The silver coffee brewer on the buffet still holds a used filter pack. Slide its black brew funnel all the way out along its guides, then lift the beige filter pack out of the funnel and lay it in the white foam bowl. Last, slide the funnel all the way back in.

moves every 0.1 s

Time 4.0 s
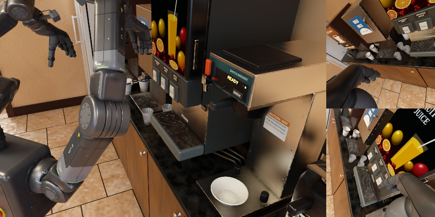C530 R474562445500600500537500593096t515488623i521606624m504606625r487607622l472604602e465577378 L408576477500600500463500407096t515512623i521394624m504394625r487393622l472396602e332569464

R499499502 L499500502
Rm500498500
Ri498500500m500481499r500489501l500498501
Ri496500500m500456485r500458494l502476507
Ri495500500m502444462r502436467l506446496
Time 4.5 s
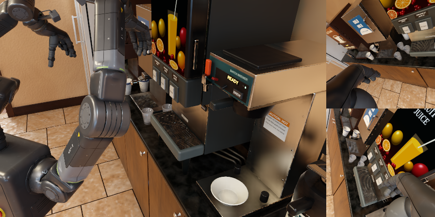C530 R474562445500600500537500593087t515488623i518605624m504574618r487579621l473591608e465576378 L408576477500600500463500407096t515512623i521394624m504394625r487393622l472396602e332569464

Ri496500500m502457456r503447447l507438468
Rm502481467r502475452l504460454
Rm501495486
Rm500498493l501500485
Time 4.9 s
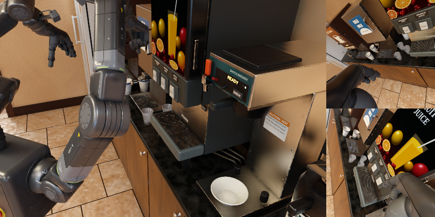C530 R474562445500600500537500593072t515488623i515605624m506544578r490540568l478539564e465576378 L408576477500600500463500407096t515512623i521394624m504394625r487393622l472396602e332569464

Ri500497501m500500495r500500498l501500494
R503502500500499497500t500506501i500489501l501500496
R509506498500496494500t500511501i500484501
R517512495500494489500t500512501i500486500 L499499501
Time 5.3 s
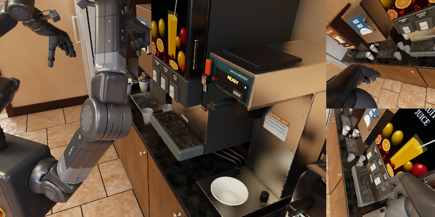C530 R477564444505600500534498594057t515496624i515592625m506544574r490540567l479539560e466577377 L408576478500600500463500407096t515512623i521394624m504394625r487393622l472396602e332569464

R522515493500492485500t500513500i500488500
R525517492500490483500t500513500i500493500
R525518492500490483500t500513500i500494500
R525518492501490483500t500505500i500494500r500500499
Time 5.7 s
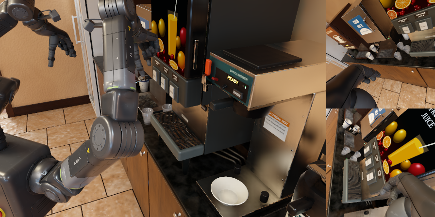C530 R488571440527596502521492597038t515511624i516582625m506544574r490540566l479539560e473585370 L408576477500600500463500407096t515512623i521394624m504394625r487393622l472396602e332569464

R524517492501490482500t501514499i501483498m500500498r500500498l500500498
R525517492500490482500t500502500i500499500m500499500r500501500l501500500
R525517492500490482500t500510499i500492499m500500499r500501499l500500499
R525517492500490483500t499496500i499508501m500500501r500500501l500500501
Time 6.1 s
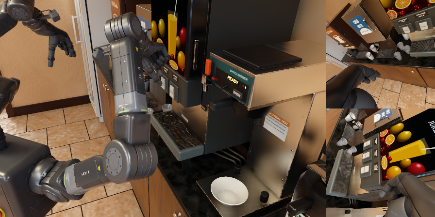C530 R498577436548587508505488599025t515518624i516574625m506544573r490540565l479539559e481595363 L408576477500600500463500407096t515512623i521394624m504394625r487393622l472396602e332569464

R524518492500490483500m500500501
R524518492500490483500
R525518492500490482500
R525518492500490482500i500501500 L499500502
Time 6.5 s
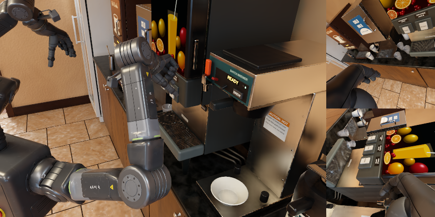C530 R509584433566574516489489599033t515514624i515580625m506543574r490540566l478539560e488610360 L408576477500600500463500407096t515512623i521394624m504394625r487393622l472396602e332569464

R525518492500490483500
R526518492500490483500
R526519492500490483500
R527519492500490483500
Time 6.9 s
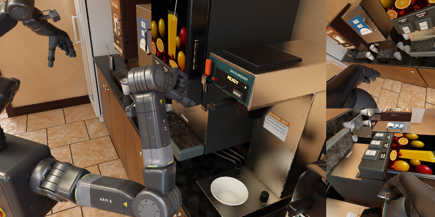C530 R520591429578557526473493596033t515513624i515580625m506543574r490540566l478539560e496628361 L408576477500600500463500407096t515512623i521394624m504394625r487393622l472396602e331569464

R527520491500490483500
R525518492500491484500
R520514494500493487500
R513508497500496492500
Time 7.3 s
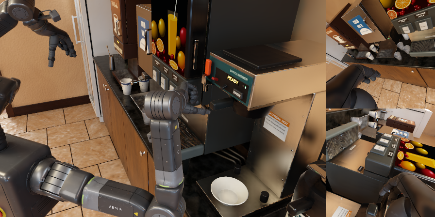C530 R530597426584541536462499592033t515513624i515580625m506543574r490540566l478539560e501647369 L408576477500600500463500407096t515512623i521394624m504394625r487393622l472396602e331569464

R505503499
R500500501499500499500
R499499501
hold
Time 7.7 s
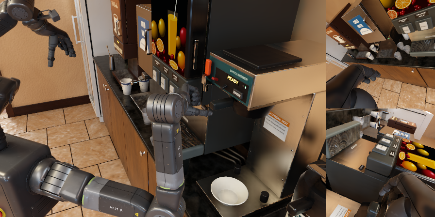C530 R530598425585539536461500592033t515513624i515580625m506543574r490540566l478539560e501649370 L408576477500600500463500407096t515512623i521394624m504394625r487393622l472396602e331569464

R501499504500500500500t500504500i500497500
R506498512t500505500i500495500
R511498520
R518502520t500504500i500495500
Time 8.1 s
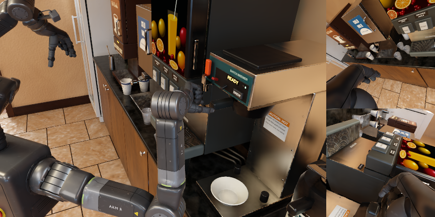C530 R534597430585540536461500592027t515518624i515576625m506543574r490540566l478539560e501648370 L408576477500600500463500407096t515512623i521394624m504394625r487393622l472396602e331569464

R522505517t500503500i500495500
R523505513t500503500
R519502510t500503500i500495500
R511500506t500503500i500495500
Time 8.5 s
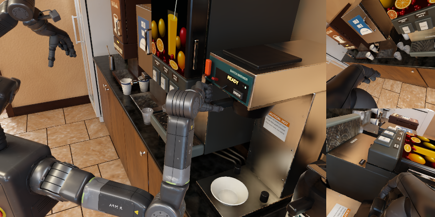C530 R542599434585540536461500592021t515521624i515571625m506543574r490540566l478539560e501647369 L408576477500600500463500407096t515512623i521394624m504394625r487393622l472396602e331569464

R504499504t500504500
Ri500495500
Rt500504500i500495500
Rt500501500i500495500
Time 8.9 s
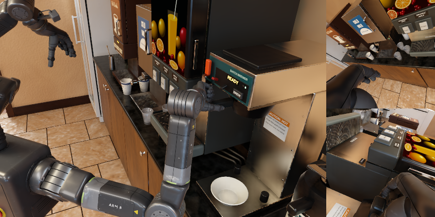C530 R543599434585539536461500592015t515524624i515565626m506543574r490540566l478539560e501647369 L408576477500600500463500407096t515512623i521394624m504394625r487393622l472396602e331569464

Rt500499500i500495500
Rt500506499i500494498
Rt502519495i503483494m500500497r500501498l501500498
Rt503531490i505473488r500500497
Rt503533488i505471487m500500497l501501497
Ri505471486m500500497r500500497
